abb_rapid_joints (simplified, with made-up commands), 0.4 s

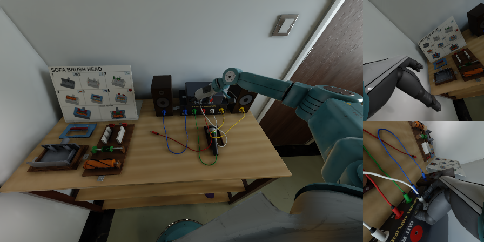R joints 78 61 -74 85 99 -46 -66, 608 -330 111, 40 -13 -91, 31 95 1, 8, tips 20 30 107, 18 60 108, 7 45 63. L joints 101 73 -38 114 88 -110 36, 418 379 418, 0 0 -100, -100 0 0, 96, tips 15 12 123, 21 -106 124, 4 -106 125. Torso joints 257. Base. Head -23 47. Camera 162 -31 531, 63 -27 -73, -39 -92 0
T_ROB_R: MoveAbsJ [77.8,60.7,-73.8,84.6,99.1,-45.5,-66.0], v10, fine, tool0;
T_ROB_R: g_MoveTo 7.6;
T_ROB_R: Set_thumb [20.2,30.0,107.1];
T_ROB_R: Set_index [18.0,59.7,108.3];
T_ROB_R: Set_middle [6.5,45.4,62.9];
T_ROB_L: MoveAbsJ [101.1,72.9,-38.2,113.5,87.5,-109.7,35.5], v10, fine, tool0;
T_ROB_L: g_MoveTo 96.0;
T_ROB_L: Set_thumb [15.2,12.0,123.1];
T_ROB_L: Set_index [21.2,-105.6,124.2];
T_ROB_L: Set_middle [4.1,-106.2,125.3];
Set_torso [257.0];
Set_base [0.0,0.0,0.0];
Set_head [-23.2,47.0];

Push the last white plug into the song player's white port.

T_ROB_R: MoveAbsJ [77.2,62.9,-74.1,88.8,97.6,-44.4,-63.3], v50, fine, tool0;
T_ROB_R: g_MoveTo 6.8;
T_ROB_R: Set_thumb [18.7,31.6,106.4];
T_ROB_R: Set_index [17.9,61.4,108.3];
T_ROB_R: Set_middle [6.6,44.7,71.3];
Set_head [-23.0,47.0];
